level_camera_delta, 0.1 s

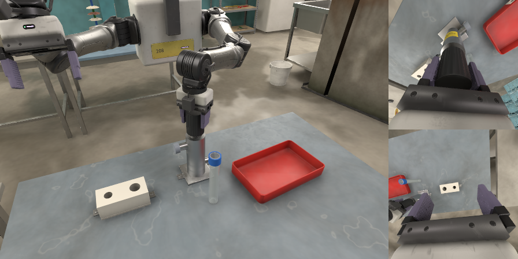R -287 182 434, 17 89 -42, -93 0 -37, 94. L -5 404 616, 0 100 0, 88 0 -47, 56. Camera 632, -1 58 81, 100 2 0

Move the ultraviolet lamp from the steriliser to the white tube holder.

R500500500 L500499500500500500490
